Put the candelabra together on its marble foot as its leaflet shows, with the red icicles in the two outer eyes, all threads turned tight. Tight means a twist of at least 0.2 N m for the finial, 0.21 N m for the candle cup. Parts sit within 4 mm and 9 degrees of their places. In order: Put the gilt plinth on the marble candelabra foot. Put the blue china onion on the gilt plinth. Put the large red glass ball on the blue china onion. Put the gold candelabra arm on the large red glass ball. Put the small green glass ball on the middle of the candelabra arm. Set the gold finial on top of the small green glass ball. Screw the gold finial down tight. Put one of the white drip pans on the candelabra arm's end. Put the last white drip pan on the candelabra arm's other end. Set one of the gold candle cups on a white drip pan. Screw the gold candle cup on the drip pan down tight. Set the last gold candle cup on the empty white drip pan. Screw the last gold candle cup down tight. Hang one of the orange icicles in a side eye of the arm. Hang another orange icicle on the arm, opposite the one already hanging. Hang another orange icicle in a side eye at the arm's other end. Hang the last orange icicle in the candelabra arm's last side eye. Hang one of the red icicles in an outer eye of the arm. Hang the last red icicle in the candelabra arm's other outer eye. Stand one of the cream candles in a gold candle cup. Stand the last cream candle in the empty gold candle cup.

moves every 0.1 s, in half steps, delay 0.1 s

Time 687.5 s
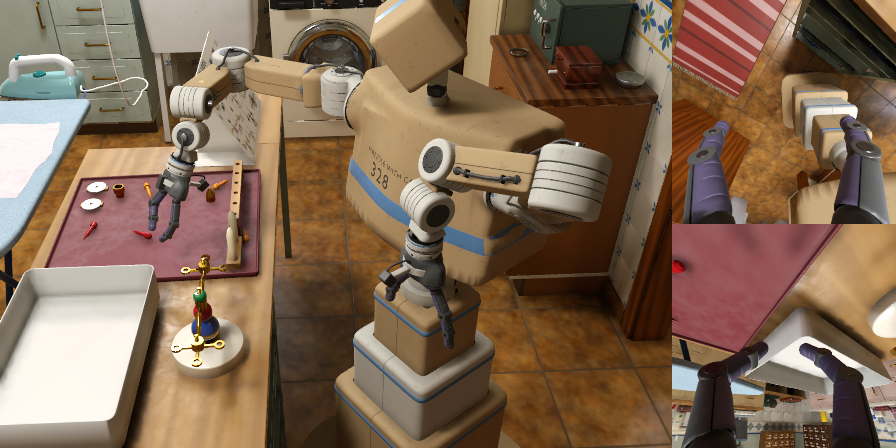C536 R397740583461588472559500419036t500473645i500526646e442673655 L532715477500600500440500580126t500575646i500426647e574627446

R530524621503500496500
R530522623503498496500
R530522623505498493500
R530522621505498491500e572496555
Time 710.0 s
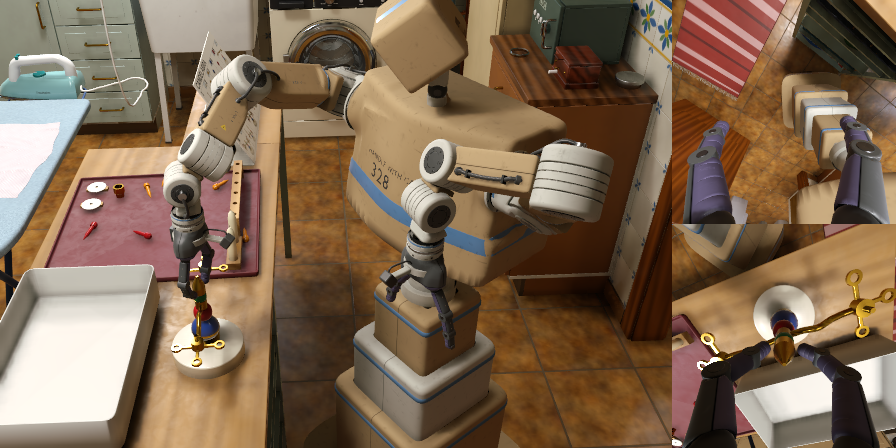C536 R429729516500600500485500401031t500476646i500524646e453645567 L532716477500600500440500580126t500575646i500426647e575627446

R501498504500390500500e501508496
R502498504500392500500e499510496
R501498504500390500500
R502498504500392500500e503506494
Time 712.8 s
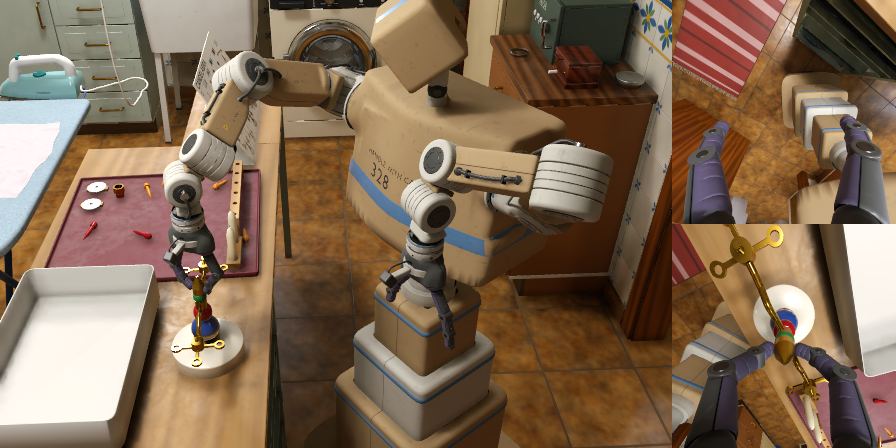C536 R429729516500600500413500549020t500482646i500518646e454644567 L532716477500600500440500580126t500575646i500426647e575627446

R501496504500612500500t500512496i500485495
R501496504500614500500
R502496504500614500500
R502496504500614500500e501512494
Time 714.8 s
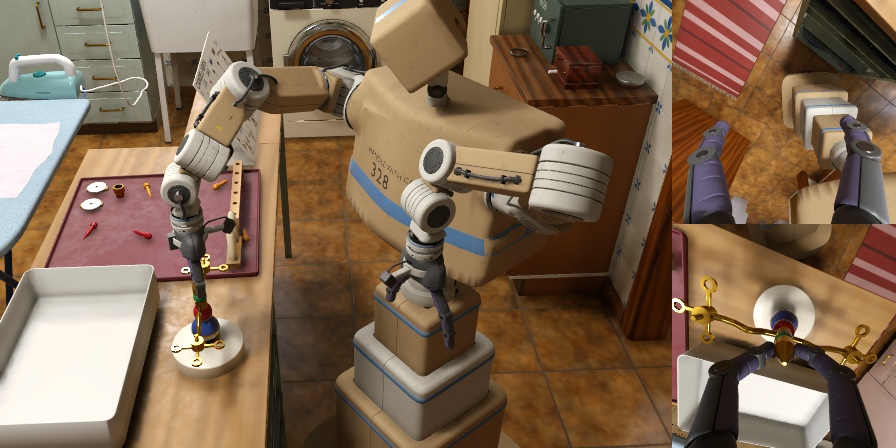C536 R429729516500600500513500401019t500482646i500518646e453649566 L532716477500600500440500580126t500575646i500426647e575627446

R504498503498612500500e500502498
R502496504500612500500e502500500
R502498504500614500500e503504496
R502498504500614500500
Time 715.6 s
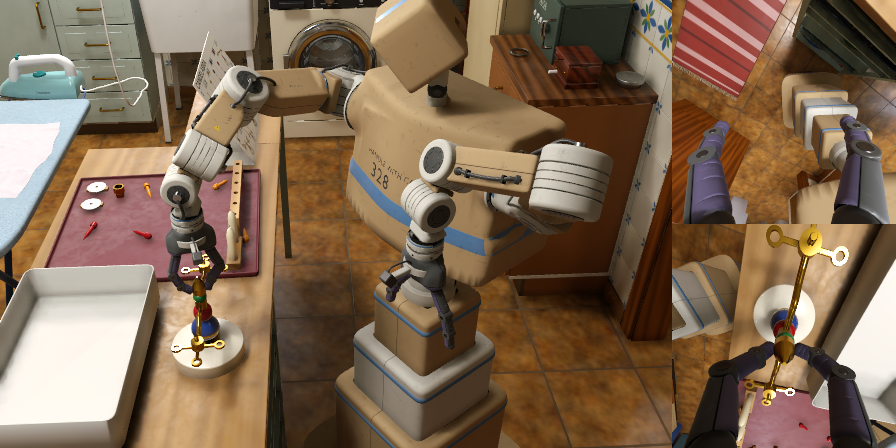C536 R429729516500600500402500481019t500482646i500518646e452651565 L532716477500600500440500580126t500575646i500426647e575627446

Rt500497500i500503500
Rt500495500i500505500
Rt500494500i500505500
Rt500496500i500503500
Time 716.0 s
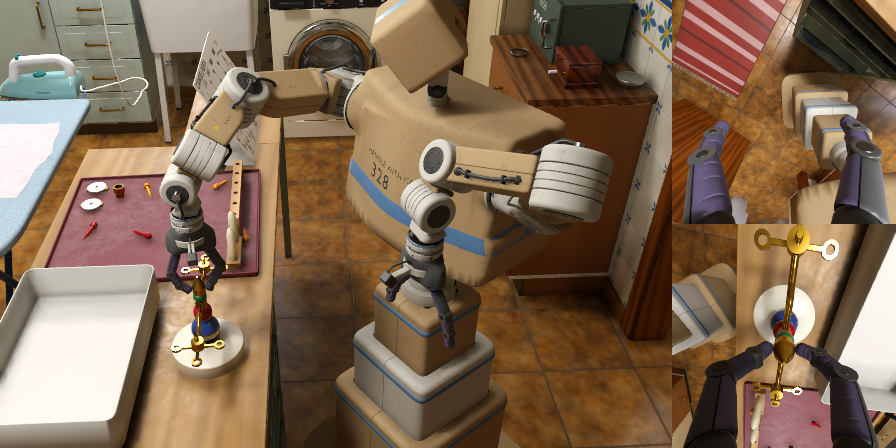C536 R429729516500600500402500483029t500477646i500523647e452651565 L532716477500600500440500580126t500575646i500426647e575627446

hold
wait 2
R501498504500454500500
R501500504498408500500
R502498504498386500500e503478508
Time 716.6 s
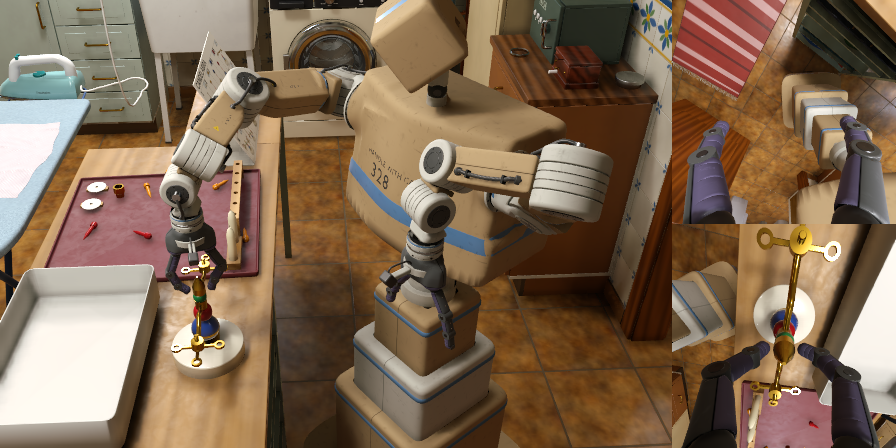C536 R429729516500600500404500472032t500475646i500524647e452651565 L532716477500600500440500580126t500575646i500426647e575627446

R503498506500384500500
R503498506500386500500
R502498504500384500500e504496498
R501498504500384500500
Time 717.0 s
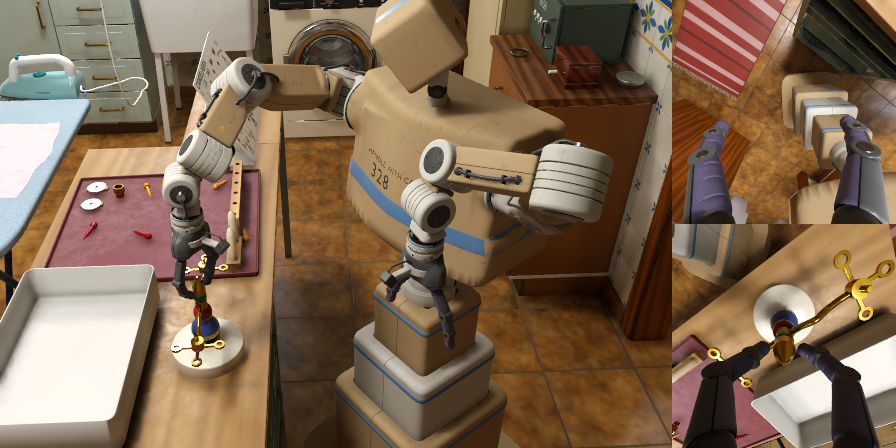C536 R429729517500600500465500406032t500475646i500524647e453646567 L532716477500600500440500580126t500575646i500426647e575627446

R500498502500386500500e503504496
R501498504500386500500e501508496
R502498504500386498500
R502496504500384498500e502504498
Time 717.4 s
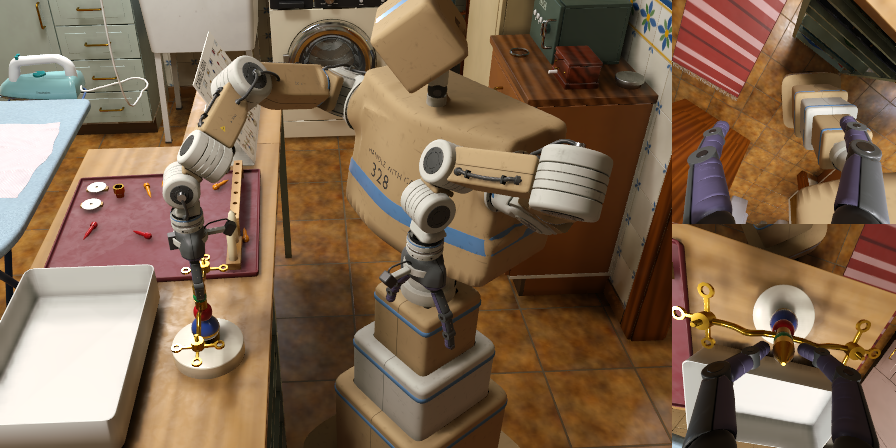C536 R429729516500600500536500407032t500475646i500524647e453646566 L532716477500600500440500580126t500575646i500426647e575627446

R502496504500382500500e501510494
R501498504500386500500
R502498504500386500500e503506494
R502498504500384500500e501508496
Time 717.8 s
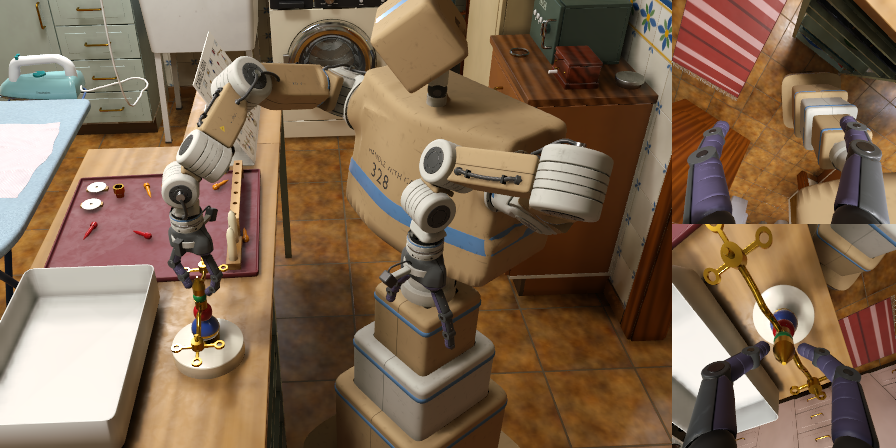C536 R429729516501600501597500474032t500475646i500524647e454646566 L532716477500600500440500580126t500575646i500426647e575627446

R501498504500386500500
R501498504500384500500e503504496
R502496504498386500500e499506496
R502498504498386500500e499506496
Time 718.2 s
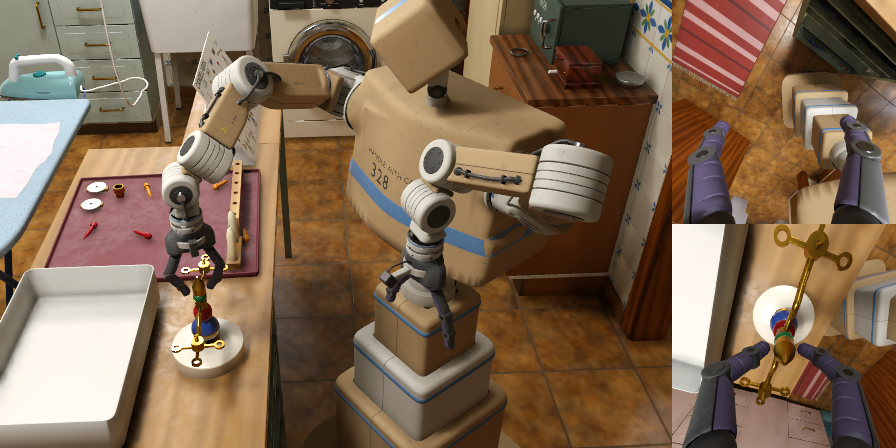C536 R429729516500600500584499554032t500475646i500524647e454646566 L532716477500600500440500580126t500575646i500426647e575627446

R501498504500386500500e503504496
R501498504500386500500e503506494
R502498504500384500500e501506496
R502498504500384500500e502504498
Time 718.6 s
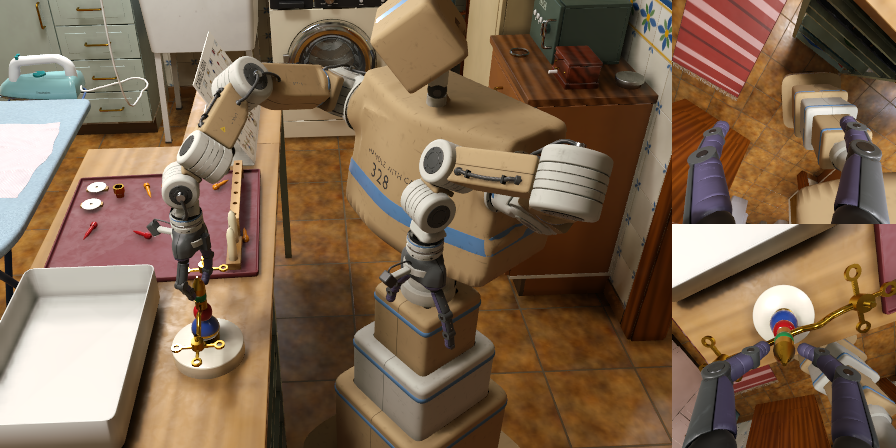C536 R429729516500600500518499598032t500475646i500524647e454646566 L532716477500600500440500580126t500575646i500426647e575627446

R503498506500384500500e502502498
R502498504500386500500e500506498
R501498504500384500500t500506500i500495500
R501498504500384500500
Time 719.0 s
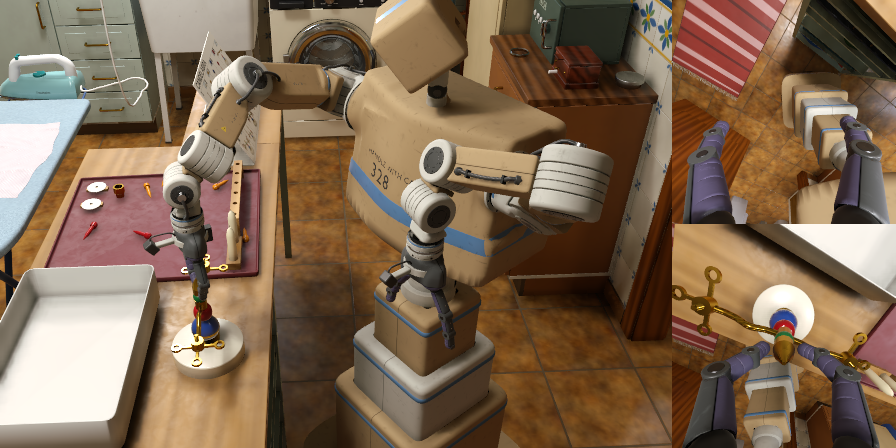C536 R429729516500600500439499579032t500475646i500524647e454646566 L532716477500600500440500580126t500575646i500426647e575627446

R502496504500392500500t500506500i500495500
R502498504500432498500t500506500i500495500
Rt500502499i500499499
R501498504498510500500t500506497i500492497
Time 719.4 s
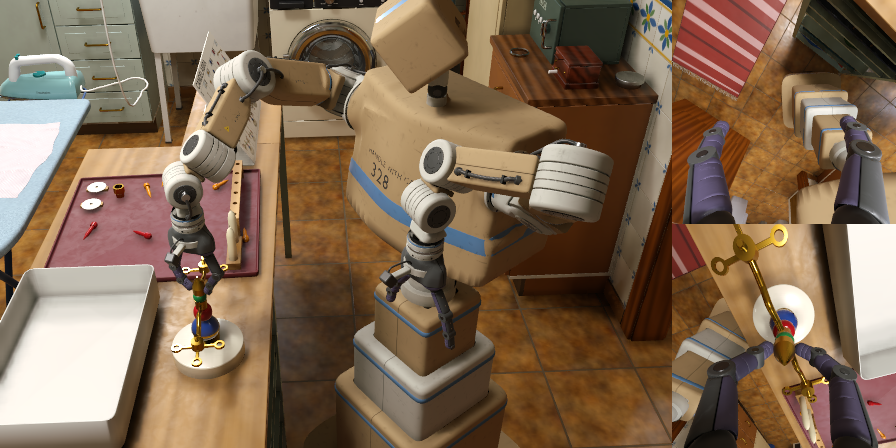C536 R429729516500600501404500529022t500481647i500520647e455643566 L532716477500600500440500580126t500575646i500426647e575627446

R501498504498532500500t500510496i500486495
R501498504500566500500t500512495i500483493e493524495
R501496504500594500500i500484494
R501496504500610500500
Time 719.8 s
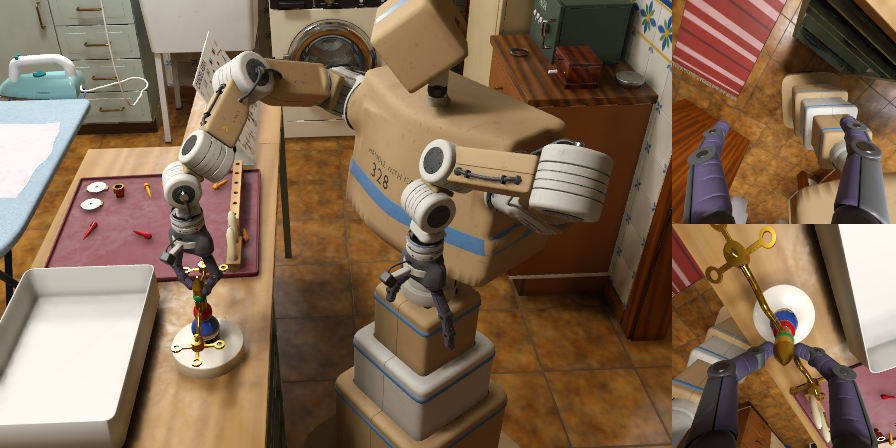C536 R429729516500600500414500551020t500482646i500518646e454644567 L532716477500600500440500580126t500575646i500426647e575627446

R502496504500614500500
R502498504500614500500
R501498504500614500500e503514490
R502496504500614500500
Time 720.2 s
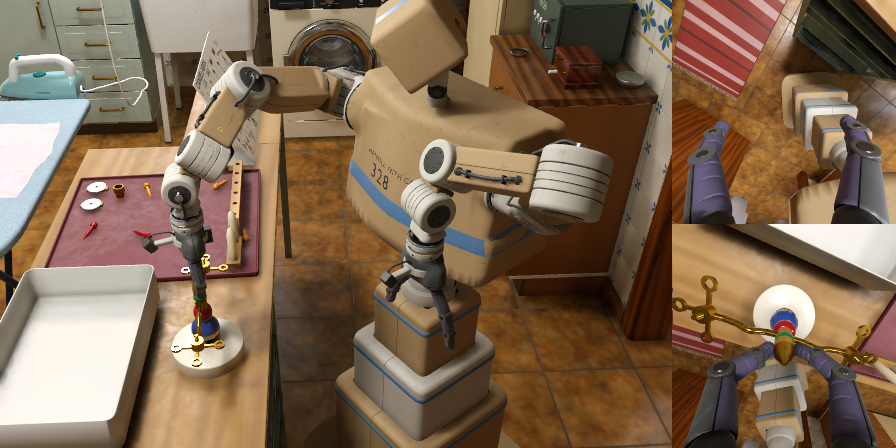C536 R429729516500600500476500597019t500482646i500518646e452649566 L532716477500600500440500580126t500575646i500426647e575627446

R502496504502614502500e505506493
R502496504500614500500e505500493
R502496504500612500500e505498495
R503496506500612500500
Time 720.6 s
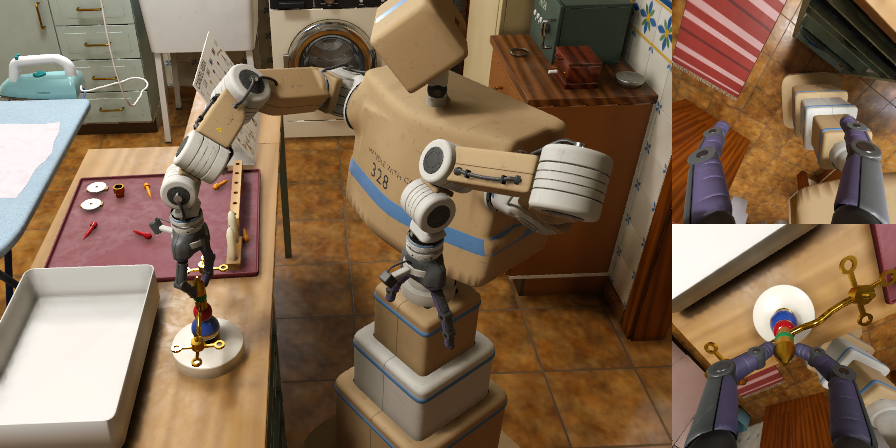C536 R429729516500600500563500578019t500482646i500518646e453649565 L532716477500600500440500580126t500575646i500426647e575627446

R502496504500614500500e503504496
R502498504500614500500e503500496
R503496506500614500500e503498496
R502496504500612500500e503502496
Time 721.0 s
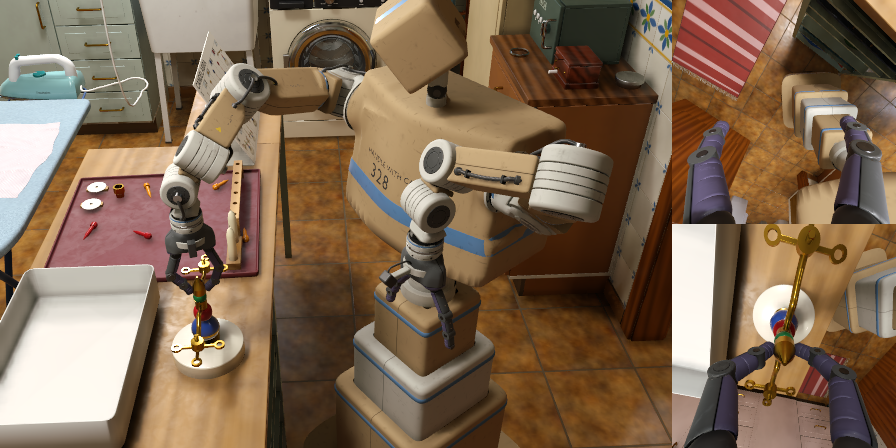C536 R429729516500600500600500508019t500482646i500518646e452649565 L532715477500600500440500580126t500575646i500426647e575627446

R502496504500616500500e503504496
R502496504500612500500e503502496
R502496504500612500500e502502498
R502496504500614500500
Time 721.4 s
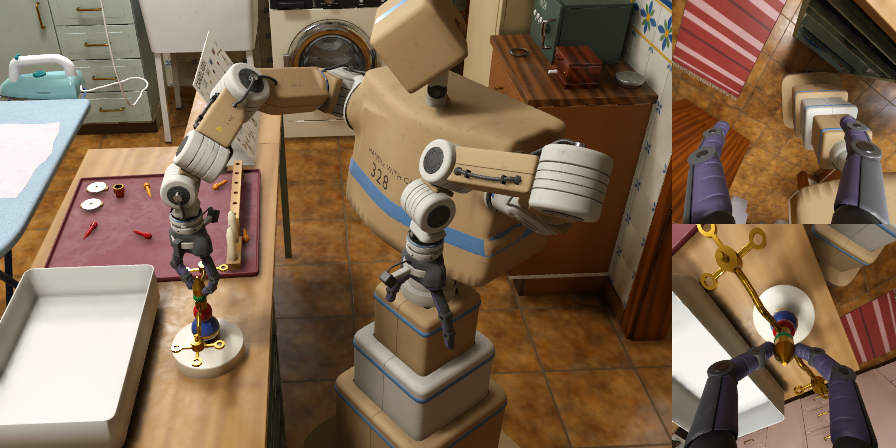C536 R429729516500600500574500433019t500482646i500518646e452649566 L532715477500600500440500580126t500575646i500426647e575627446

R502496504500614500500e501506496
R502496504500616500500e502502498
R502496504500614500500e504498498
R502498504500614500500e503502496
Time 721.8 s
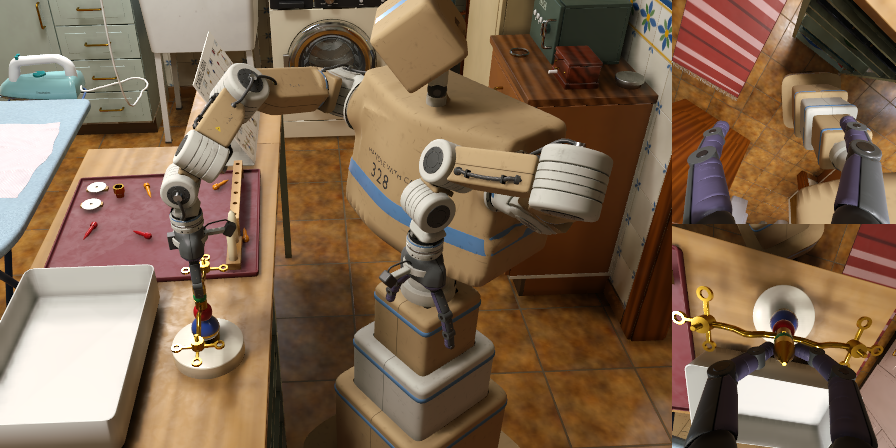C536 R429729516500600500512500401019t500482646i500518646e452650566 L532716477500600500440500580126t500575646i500426647e575627446

R502496504500614500500e503502496
R502496504500614500500e503502496
R502496504500612500500
R502496504500612502500
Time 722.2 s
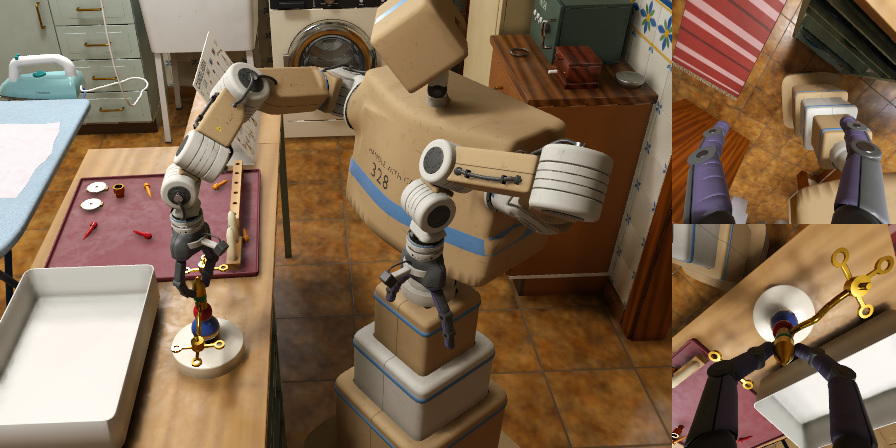C536 R429730516500600500436500423019t500482646i500518646e452649566 L532716477500600500440500580126t500575646i500426647e575627446

R502498504500608500500t500508497i500488496e503518490
R502496504500568500500t500503499i500496499
R502496504500528500500t500499500i500501500
Rt500497500i500503500
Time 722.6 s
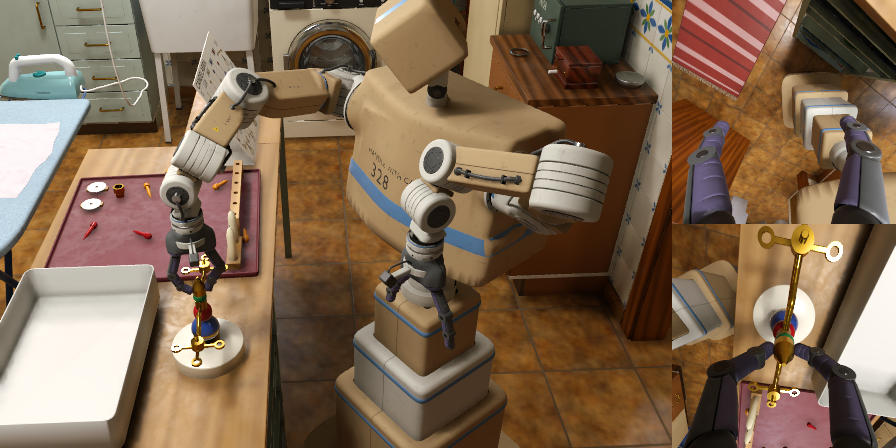C536 R429730516500600500402500482020t500481646i500518646e452652565 L532716477500600500440500580126t500575646i500426647e575627446

Rt500496500i500504500
hold
hold
Rt500499500i500502500
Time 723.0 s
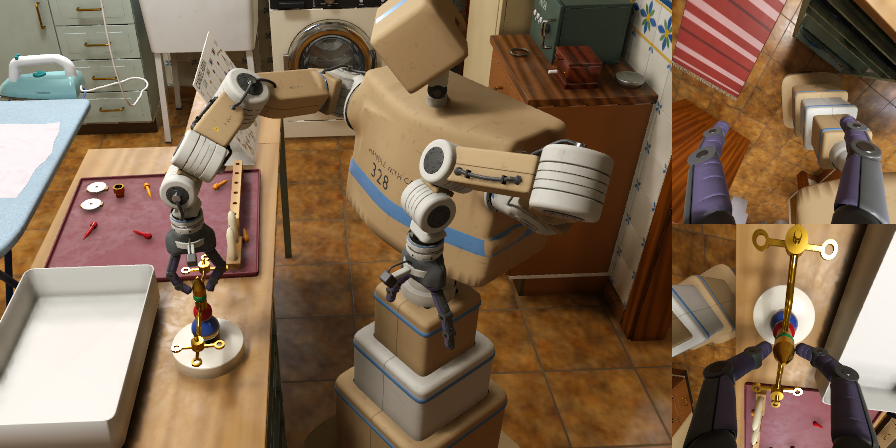C536 R429729516500600500401500484028t500477646i500522646e452652565 L532716477500600500440500580126t500575646i500426647e575627446

Rt500499500
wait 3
R501498506500454500500
R501498506500408500500
R502498504498386500500
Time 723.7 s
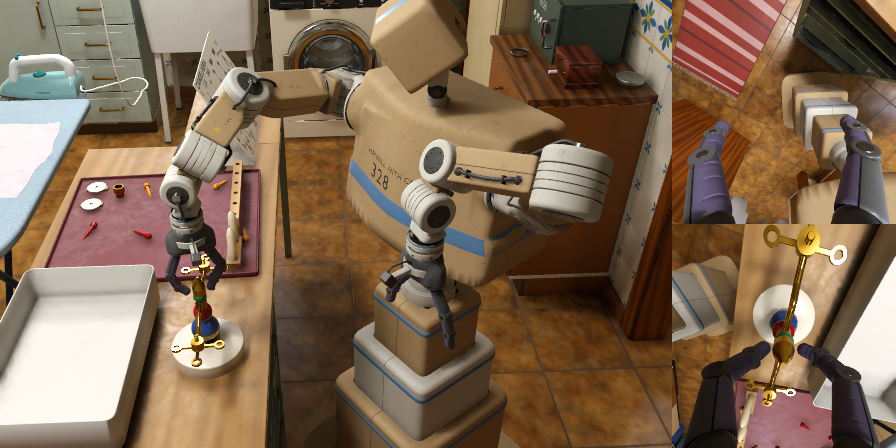C536 R429729516500600500407500463031t500476646i500523646e452651565 L532716477500600500440500580126t500575646i500426647e575627446

R502498504498384500500e505476505
R503498506500386500500
R503496506500384500500e506490499
R502498504500384498500
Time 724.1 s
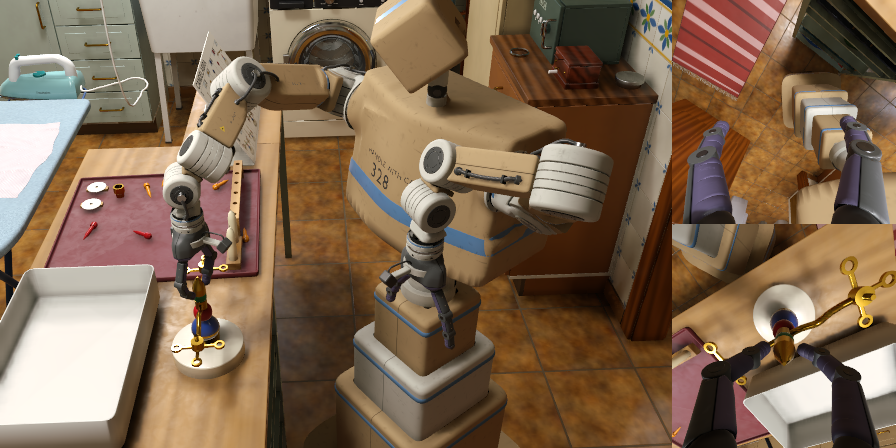C536 R429729517500600500473500404031t500476646i500523646e453646567 L532716477500600500440500580126t500575646i500426647e575627446

R501498504500382498500e501506496
R501498504500384500500
R502498504498386500500e499506496
R502498504500384500500e501508496
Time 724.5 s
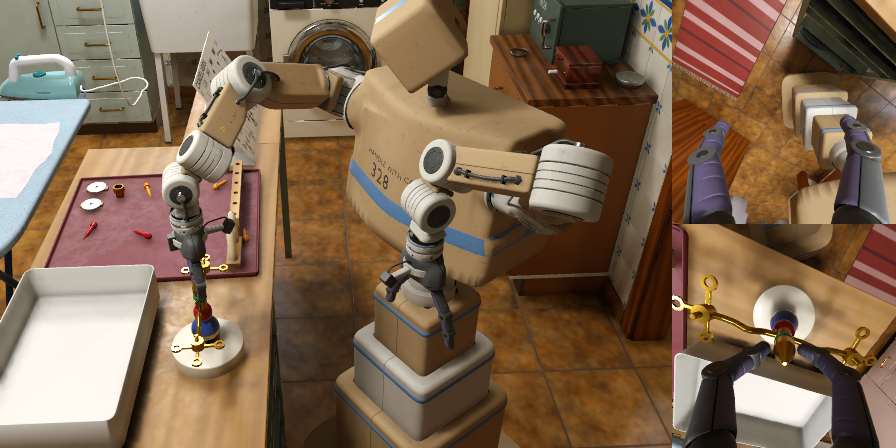C536 R429730516500600500554500416031t500476646i500523646e453646567 L532716477500600500440500580126t500575646i500426647e575627446

R501498504500386500500e501510494
R502498504500382500500e503506494
R502498504500382500500e503506494
R502498504500384500500e503506494
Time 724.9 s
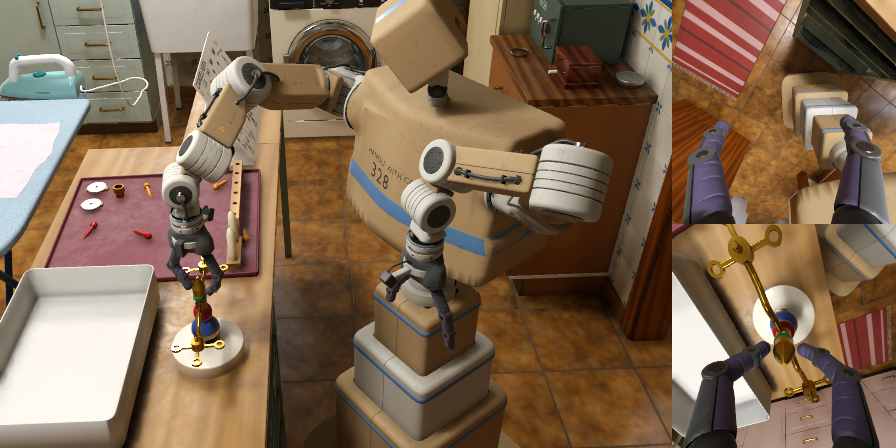C536 R429730517501600500596499473031t500476646i500523646e453646566 L532716477500600500440500580126t500575646i500426647e575627446

R502498504500386500500e503504496
R501498504500386500500e503504496
R501496504500382500500e503504496
R502496504498384500500e501504496
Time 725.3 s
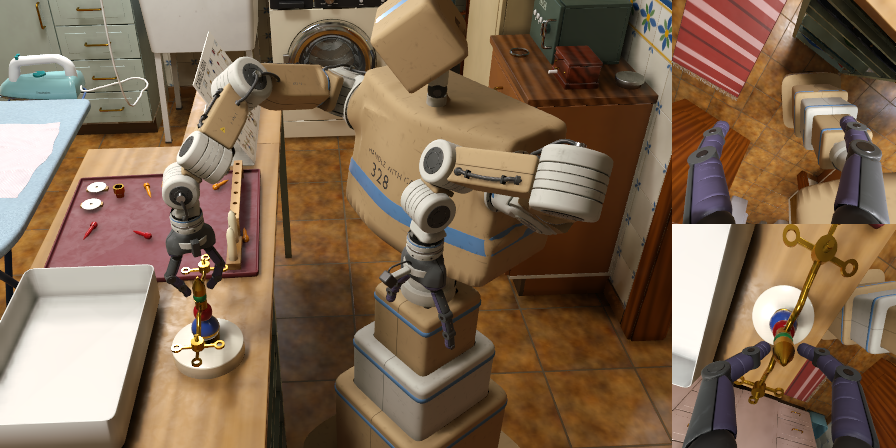C536 R429729517500600501579499561031t500476646i500523646e454646566 L532716477500600500440500580126t500575646i500426647e575627446

R502498504498382500500
R501498504500384500500e503504496
R502496504500384500500e503508492
R502498504500384500500e499508496
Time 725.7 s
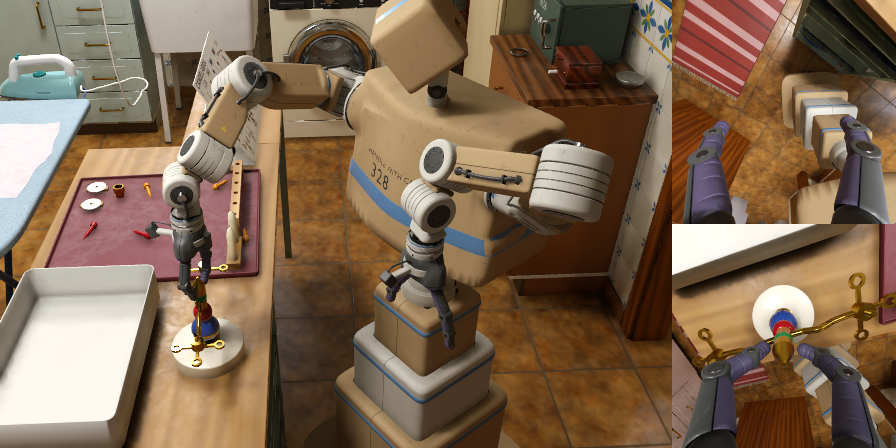C536 R429729516500600501507499600031t500476646i500523646e454646566 L532716477500600500440500580126t500575646i500426647e575627446

R501498504500386500500e500506498
R501498504500382500500e501506496
R502498504500382500500t500505500i500495500
R502498504500384500500
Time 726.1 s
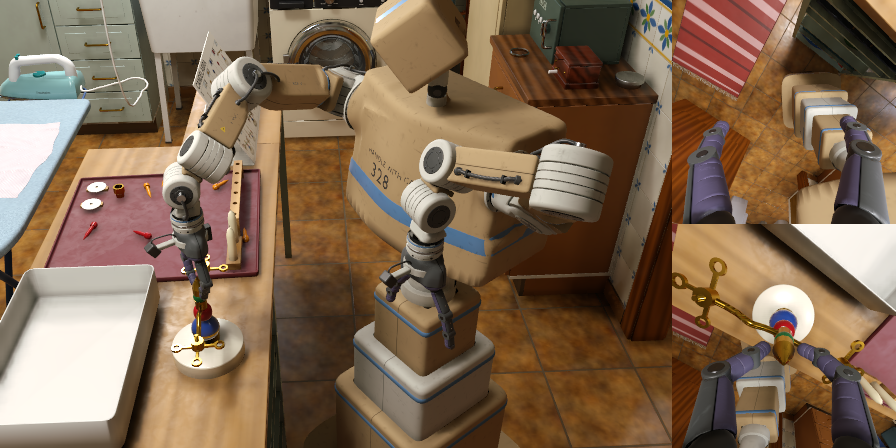C536 R429729516500600501439499579031t500476646i500523646e453646566 L532716477500600500440500580126t500575646i500426647e575627446

R502498504500392500500t500505500
R501498504498430498500t500505500i500495500
Rt500502499i500497499
R501498504500510500500t500506498i500490497
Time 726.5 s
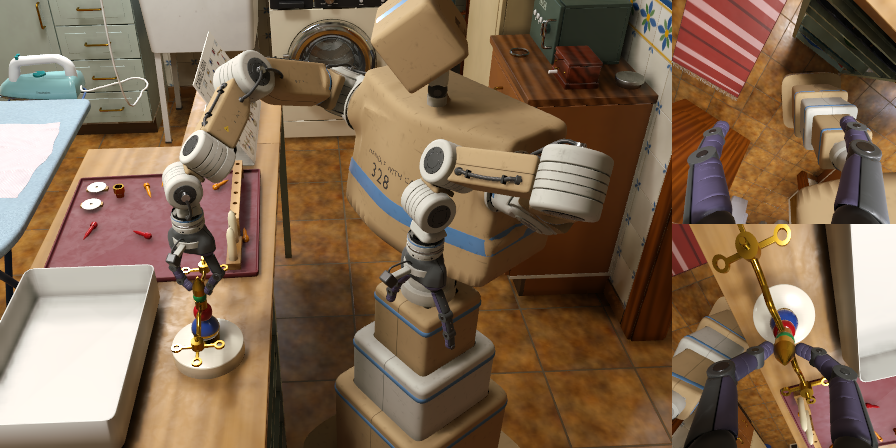C536 R429730516500600500404500529023t500481647i500520647e455643567 L532716477500600500440500580126t500575646i500426647e575627446

R501498504500532500500t500510496i500485494
R502498504500564500500t500512496i500484494
R502496504500592500500i500484494
R501496504500608500500t500512496
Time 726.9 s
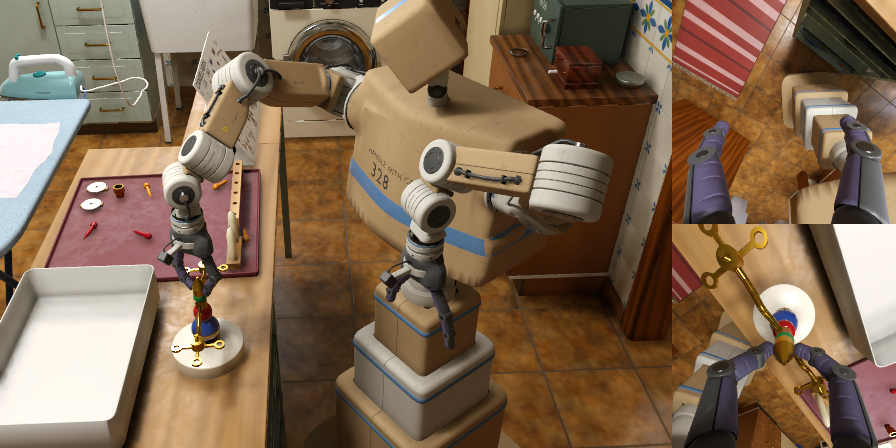C536 R429730517500600500424500565021t500481646i500518646e454645567 L532716477500600500440500580126t500575646i500426647e575627446

R501498504500612502500
R501498504500612502500
R501498504500610500500
R501498504500610500500e503512492
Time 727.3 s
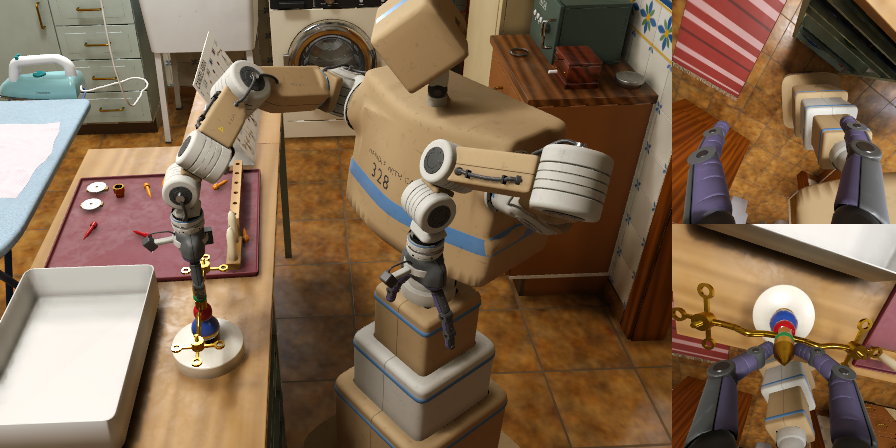C536 R429730516500600500484500599020t500481646i500519646e453648566 L532716477500600500440500580126t500575646i500426647e575627446

R501496504500612500500
R503496506500612500500e505500493
R501498506500610500500e505500493
R501498506500612500500e503500496
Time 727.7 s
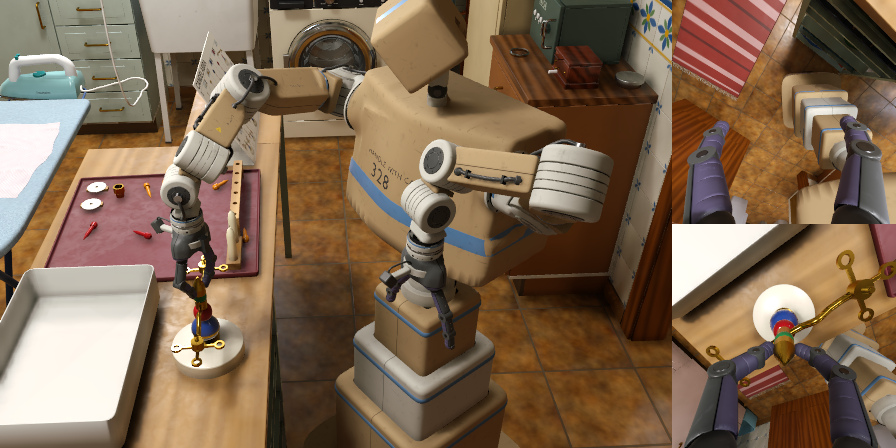C536 R429730516500600500560500580020t500482646i500519646e452650566 L532716476500600500440500580126t500575646i500426647e575627446

R503498506500610500500e501506496
R503498506500610500500e503502496
R503498506500612500500
R503496506500610500500e503504494
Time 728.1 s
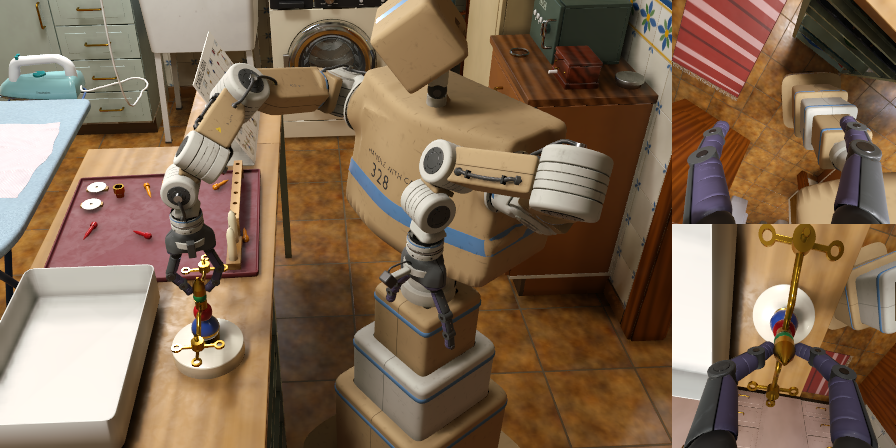C536 R429730516500600500600500503020t500482646i500519646e452650566 L532716476500600500440500580126t500575646i500426647e575627446

R503498506500602500500t500508497i500488496e503502496
R503498506500568500500t500503499i500496499
Rt500499500i500501500
Rt500497500i500503500
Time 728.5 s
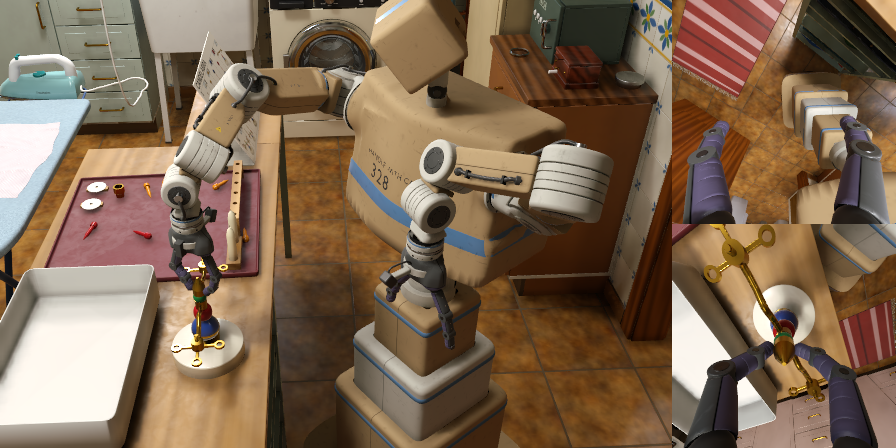C536 R429730516500600500589500455022t500480646i500520647e452650566 L532716477500600500440500580126t500575646i500426647e575627446

Rt500496500i500504500
R502498504500500500500
Rt500497500
hold
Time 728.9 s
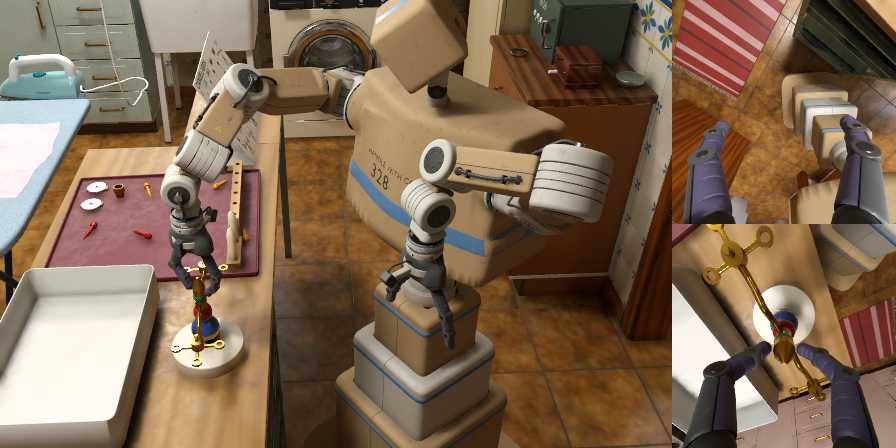C536 R429730516500600500589500455030t500476646i500523647e452650566 L532716477500600500440500580126t500575646i500426647e575627446

hold
hold
R502496504500462500500
R501496504500424500500t500506500i500495500
R501496504500408500500
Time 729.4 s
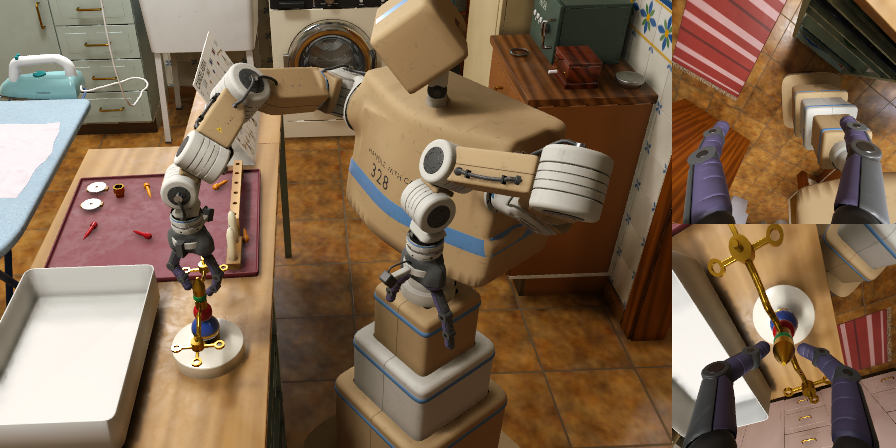C536 R429729516500600500598500480030t500476646i500523647e453649566 L532716477500600500440500580126t500575646i500426647e575627446

R503498506500412500500t500506500i500495500
R503498506500444500500t500506500i500495500
Rt500502499i500498499
Rt500512495i500484493
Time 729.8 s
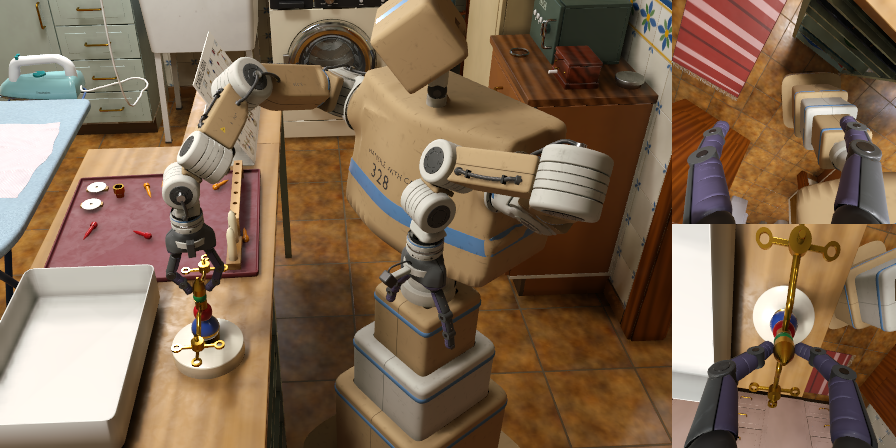C536 R429729517500600501598500521022t500481647i500520647e454646566 L532716477500600500440500580126t500575646i500426647e575627446

R502498504498500500500t500521490i500470485
hold
hold
Rt500520491
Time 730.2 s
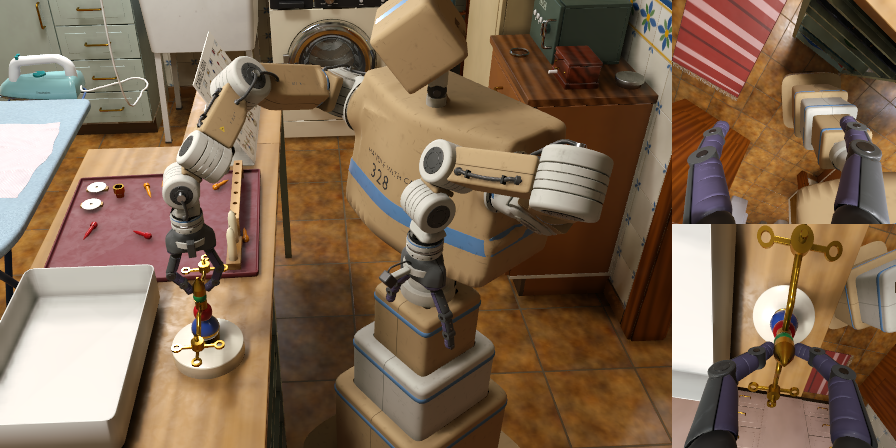C536 R429730517500600500598500521018t500483646i500518646e453646567 L532716477500600500440500580126t500575646i500426647e575627446

Ri500471486
R502494502t500521490i500470485
Rt500522490i500469485
Ri500469484
Rt500525488i500465481
Rt500527486i500462478
hold
R502494504500510500500t500526486
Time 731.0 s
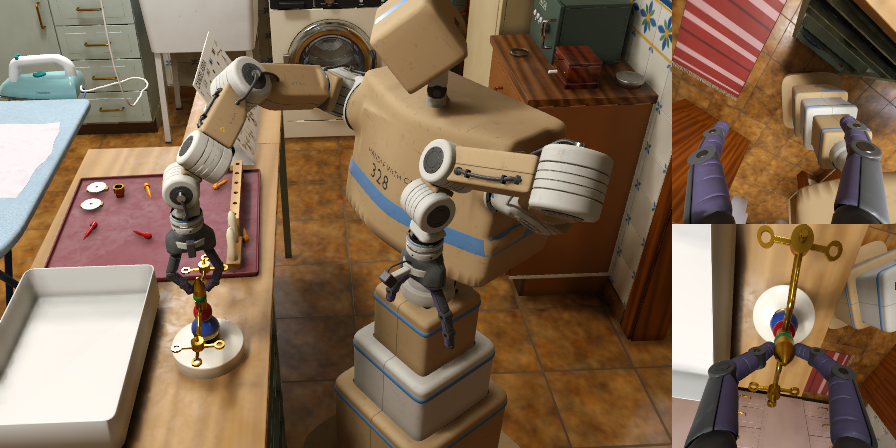C536 R429730517500600500598500521018t500483646i500518646e453646567 L532716477500600500440500580126t500575646i500426647e575627446

R502494504500528500500
R502494502500548500500
R502494502500562500500
R502494504500568500500
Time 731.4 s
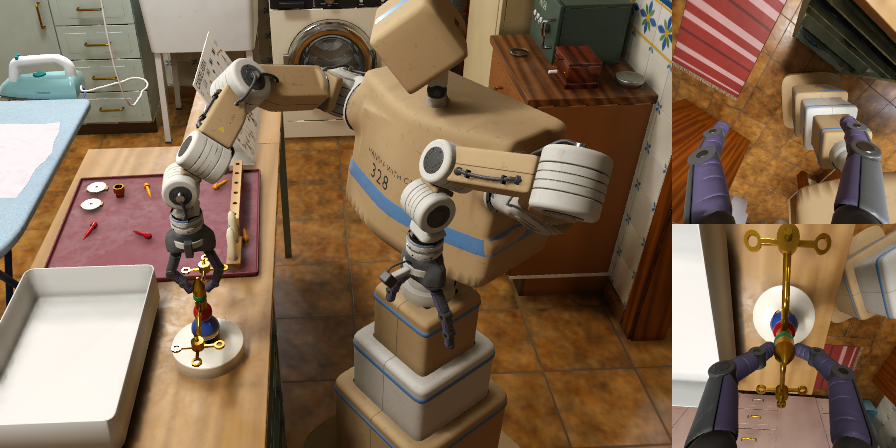C536 R428730516500600500600500503018t500483645i500518646e453648566 L532716477500600500440500580126t500575646i500426647e575627446

R502494504500572500500
R502494502500572500500e503506494
R502494502500570500500
R502494502500570500500e503502496
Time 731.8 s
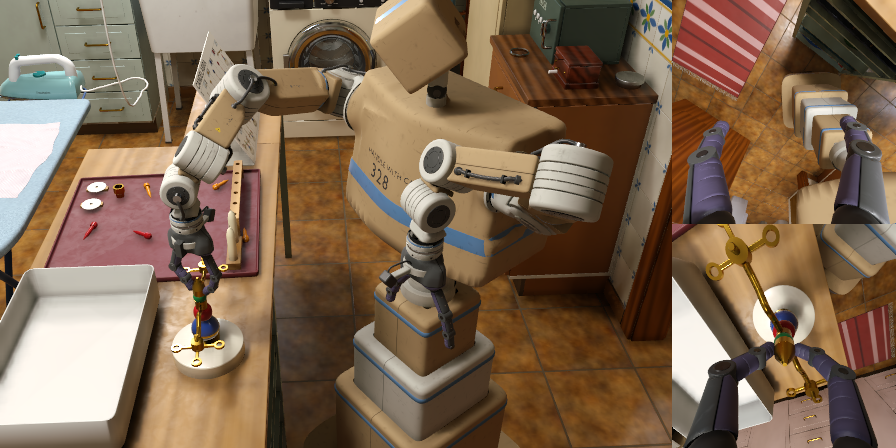C536 R429730517501600500589500454018t500483645i500518646e452650566 L532716477500600500440500580126t500575646i500426647e575627446

R502494502500572500500
R502494502500572502500e504500498
R502494502500572502500
R501494504500556500500e504498498
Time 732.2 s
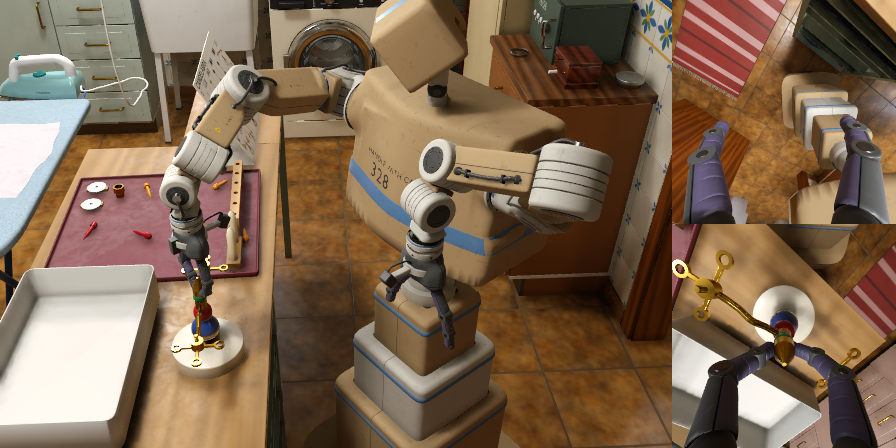C536 R429730517500600500550500414017t500483645i500517646e452650565 L532716477500600500440500580126t500575646i500426647e575627446

R501494504500530500500
hold
hold
R502492504498504500500
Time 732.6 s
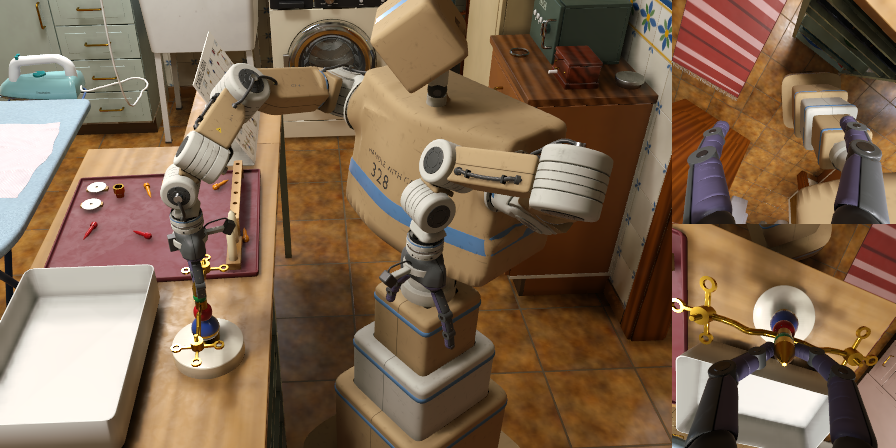C536 R429730516500600500533500406017t500483645i500517646e452650566 L532716477500600500440500580126t500575646i500426647e575627446

R502492504498528500500
R502494504500554500500e505502493
R502494504500568500500
R502492504500568502500e505502493
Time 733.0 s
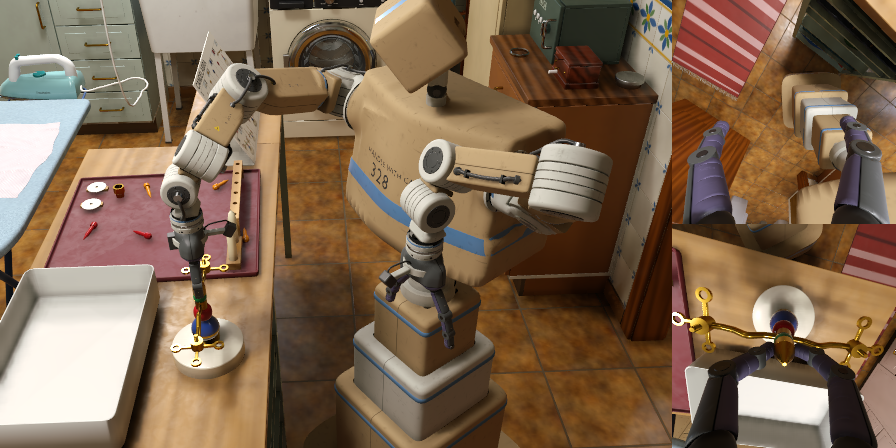C536 R429730516501600500515499401017t500483645i500517646e452650566 L532716477500600500440500580126t500575646i500426647e575627446

R501494504500544500500e505502493
R502494504500518500500
hold
hold
